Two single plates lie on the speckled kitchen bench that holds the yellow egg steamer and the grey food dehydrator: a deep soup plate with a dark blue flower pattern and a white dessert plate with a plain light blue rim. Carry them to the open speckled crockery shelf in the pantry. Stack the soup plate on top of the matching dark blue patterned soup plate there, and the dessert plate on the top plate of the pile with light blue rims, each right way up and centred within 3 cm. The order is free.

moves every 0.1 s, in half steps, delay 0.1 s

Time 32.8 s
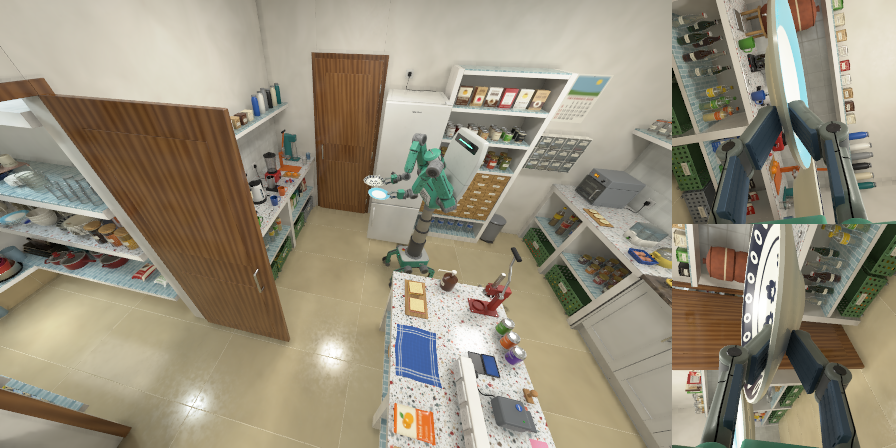C541 R605767711403525494525597502008e683681752 L609767655400504494496400500008e676688624

B563488502
B560488502
B556489502
B553490502
B549491502
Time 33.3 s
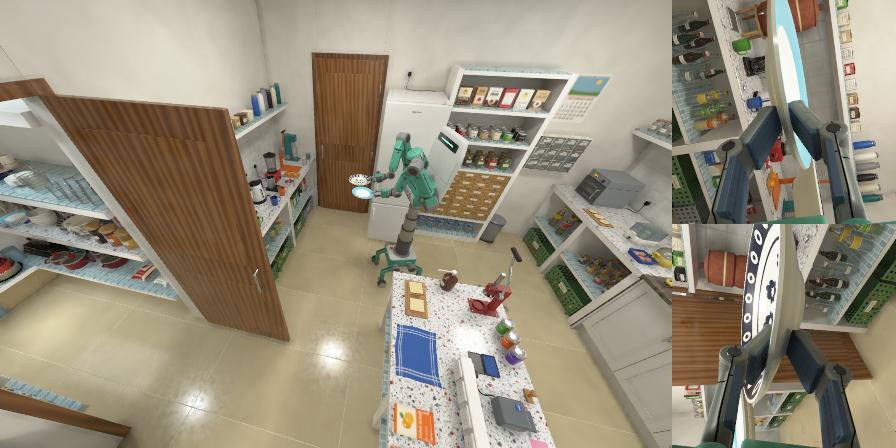C541 R572767715403525494525597502008e649681756 L576767659400504493496400500008e644688628

B544491501
B539492501
B534493501
B529494501
B523495501
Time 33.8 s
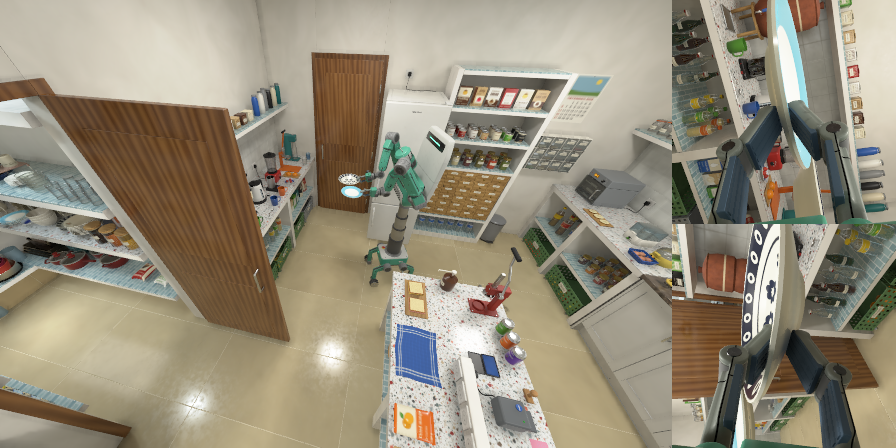C541 R551767717403525493525597502008e628681758 L555767661400504492496400500008e624688630

B517497501
B511498500
B506499500
B504499502
B507499508
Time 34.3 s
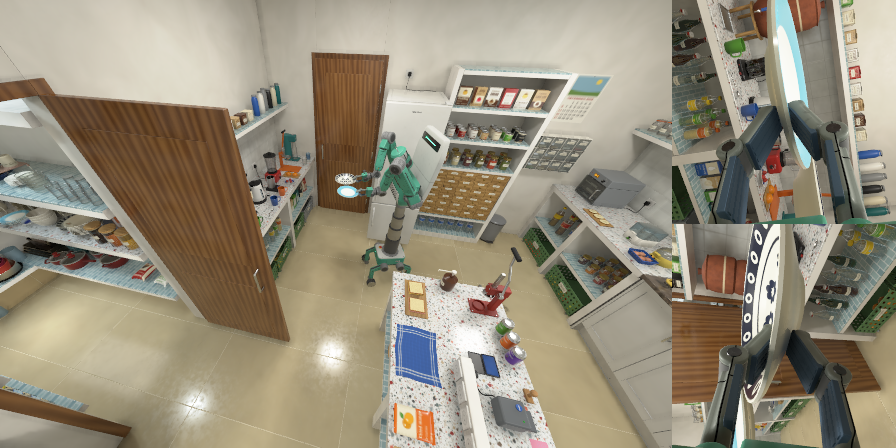C541 R546767717403525493525597502008e622681759 L550767661400504492496400500008e618688631

B514498515
B522496523
B529495531
B536494538
B542493544
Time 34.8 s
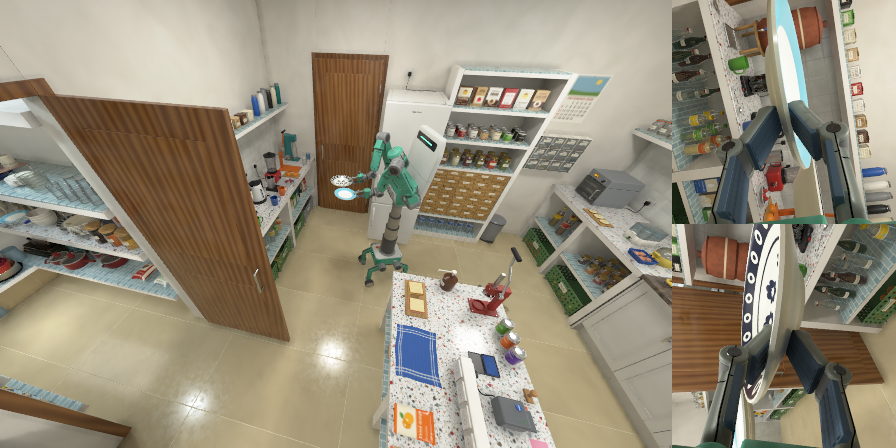C541 R531767706405525483525597505008e602681755 L541767650402504482496400500008e611688627

B548493549
B553493555
B558492560
B562492564
B565492567
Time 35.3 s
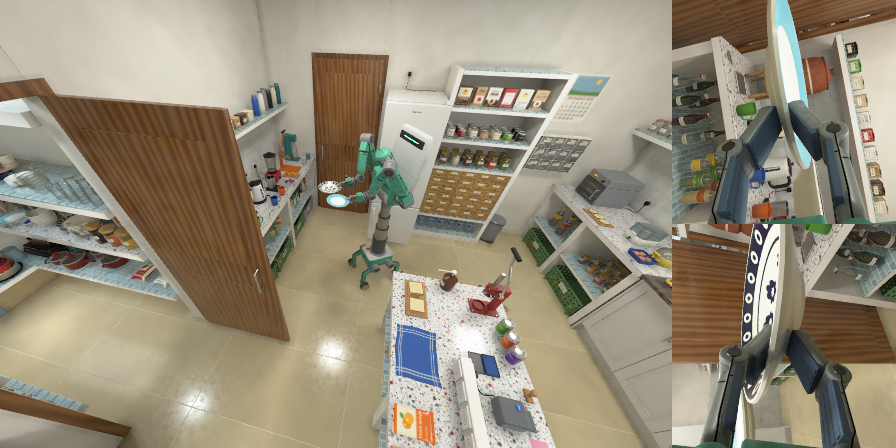C541 R502767678410525463523597510008e562681740 L523767626408504462496400499008e598688617

B567492570
B569492573
B570492573
B571491573
B570491573
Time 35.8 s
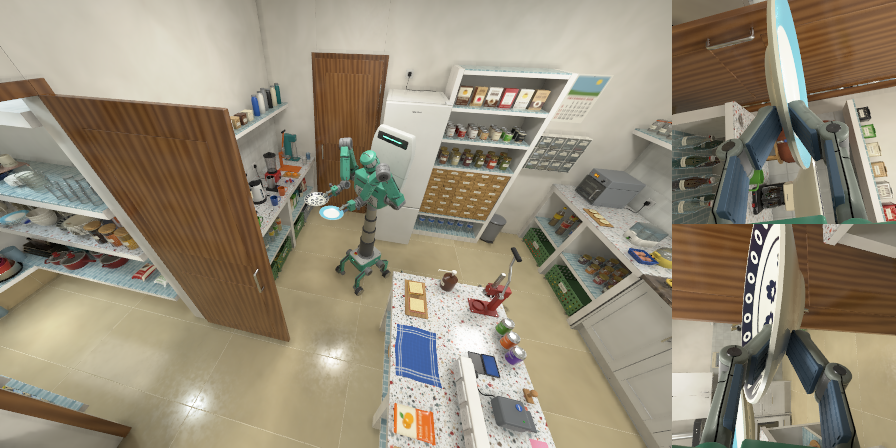C541 R476767632424525440520597516008e516681709 L511767588422504438497400498008e584688600

B568491571
B566492569
B563492566
B559492562
B555492557
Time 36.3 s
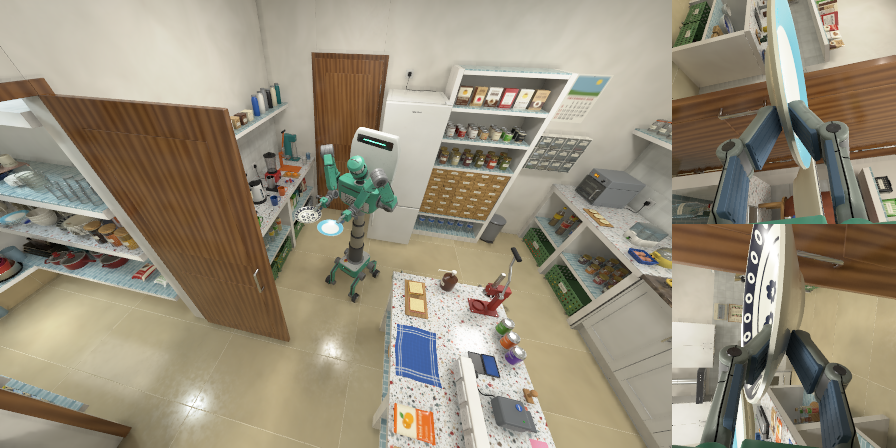C541 R463767585442525423515597520008e483681670 L508767551440504420497400497008e576688582

B551493552
B544494547
B538494541
B532495534
B526496526
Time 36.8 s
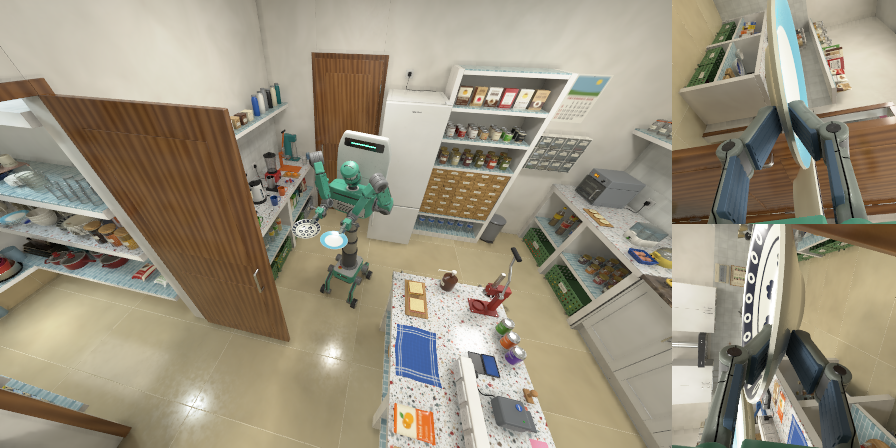C541 R462767552456525414511597523008e466681639 L512767527455504411498400497008e574688569

B518497519
B511498512
hold
hold
hold
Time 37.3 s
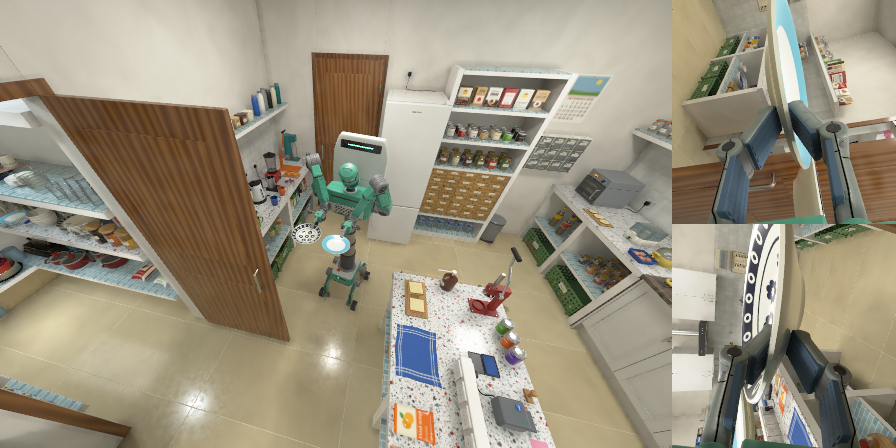C541 R462767545459525412510597523008e463681632 L514767522459504409498400497008e573688566

hold
hold
hold
hold
hold
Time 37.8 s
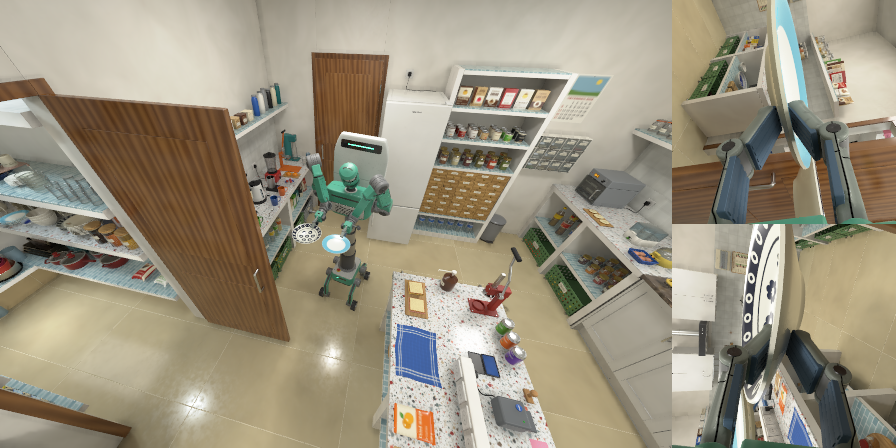C541 R463767545459525412510597523008e463681632 L514767521458504409498400497008e573688566

hold
B503501501
B509501502
B516502502
B521503503
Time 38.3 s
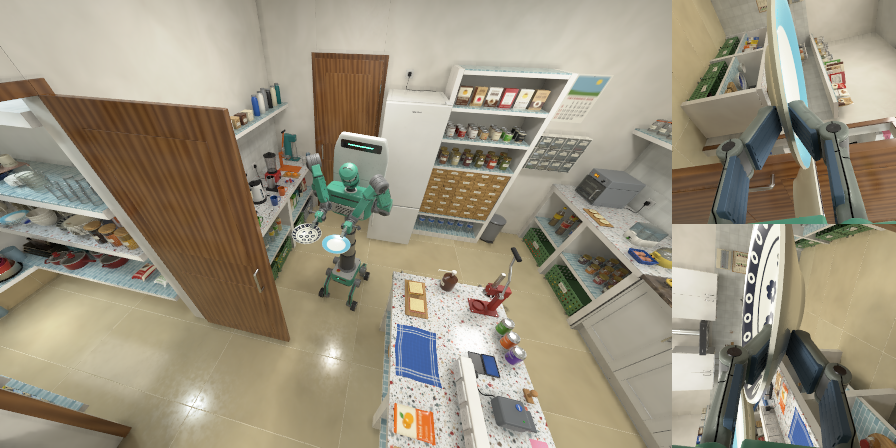C541 R462767542460525412510597523008e462681628 L513766519459503409498400497008e572688563

B527504504
B533505506
B538506507
B542506507
B548507508
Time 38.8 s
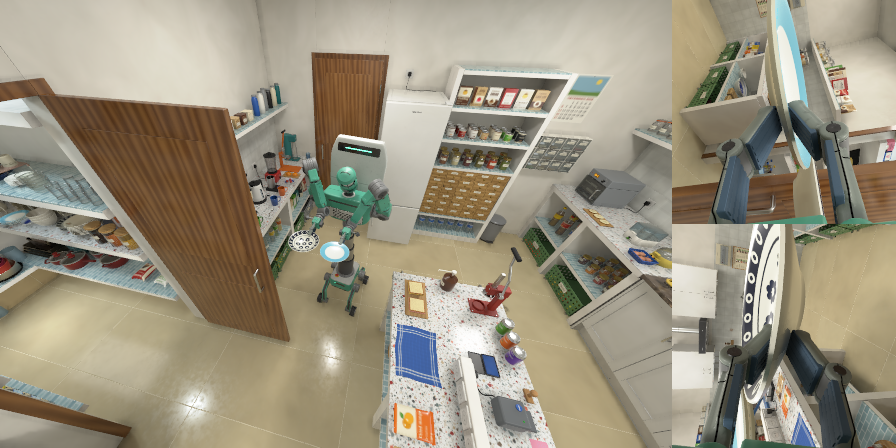C541 R459767522462525411510597523008e457681608 L511767500461504408498400497008e569688546

B553507509
B556508509
B559509510
B562509511
B566510511
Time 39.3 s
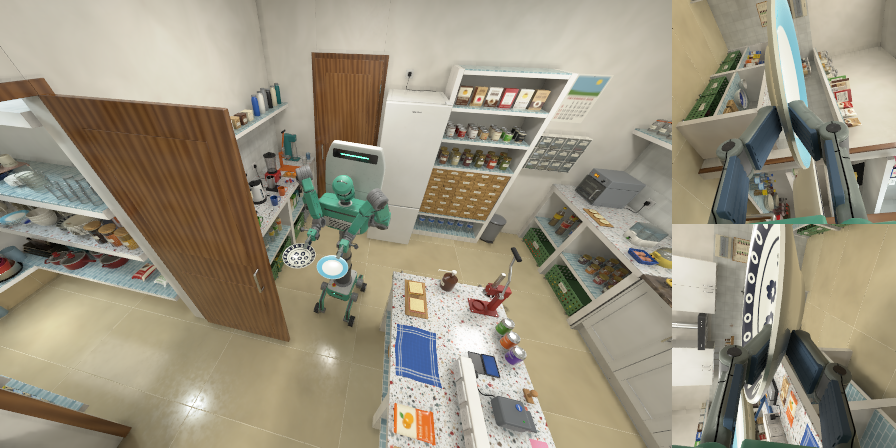C541 R454767488465525410509597523008e450681575 L507767468464504407498400497008e564688516

B568510511
B569510512
B570510512
B572511512
B572511512
